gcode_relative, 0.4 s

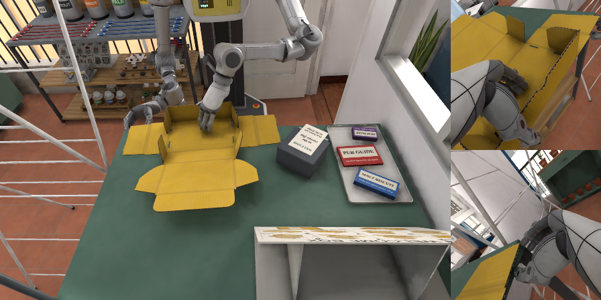R 653 -314 -18, 97 -6 -22, -5 -100 3, 41, tips 14 22 134, 25 80 135, 6 79 135, -11 80 131. L 646 -18 28, -22 -10 -97, -88 44 15, 82, tips 10 0 134, 25 -102 136, 7 -96 136, -11 -103 131. Base. Camera 1401 107 690, -66 -7 -75, -3 100 -7

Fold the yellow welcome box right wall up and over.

T1 G91 G1 X0.1 Y0.4 Z18.2 A0.3 B-0.1 C0.8 S40.5
T2 G91 G1 X0.0 Y0.0 Z0.0 A0.0 B0.0 C0.0 S93.2
T2 M100 (thumb) -0.2 0.1 -1.1
T2 M100 (middle) -1.2 -5.4 -1.8
